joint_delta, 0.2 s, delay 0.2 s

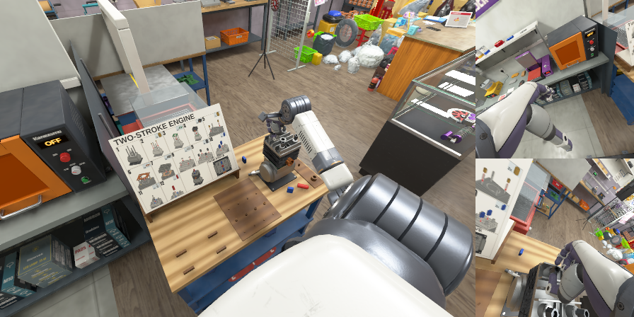R joints 4 40 26 87 31 -72 6, 487 -617 243, 0 0 -100, 88 -48 0, 10, tips 17 29 107, 18 65 108, 6 43 74, -10 40 66, -22 39 59. L joints -13 67 52 118 85 -95 16, 395 467 514, 0 -17 -98, -100 -1 0, 96, tips 15 12 123, 21 -106 124, 4 -106 125, -13 -107 122, -28 -104 102. Torso joints 904. Base. Head -44 47. Camera 107 -55 816, 49 -48 -73, -70 -72 0

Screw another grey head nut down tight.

R506488499508462490547495t500500500i501491500m500500500r500500500l500500500 L500501499500500501500500 B500500500
